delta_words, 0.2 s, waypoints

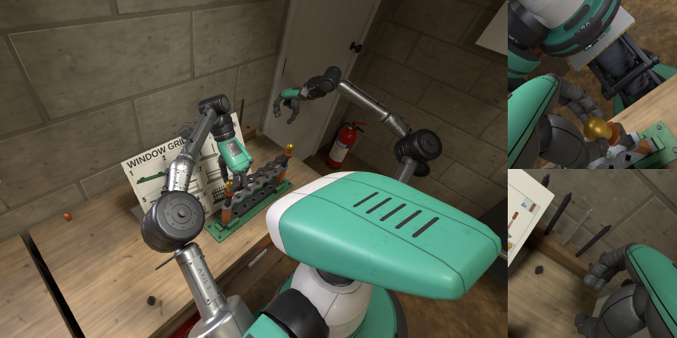R 189 541 802, -3 100 0, -72 -2 69, 35, tips 15 22 124, 24 72 125, 6 72 125, -10 40 66, -21 39 59. L 20 589 507, 2 100 0, -68 1 73, 20, tips 16 -29 124, 24 -64 125, 6 -64 125, -11 -43 56, -22 -42 51. Base. Camera 815, 11 71 69, 99 -15 0

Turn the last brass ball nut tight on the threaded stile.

R right 0 open 1t499500500i500500500m500500500r500500500l500500500 L right 1 up 2 near 1 tipnear 1 ccw 7 tipleft 1 close 15t499491498i499505499m500505499r501500500l501501501 B500500500
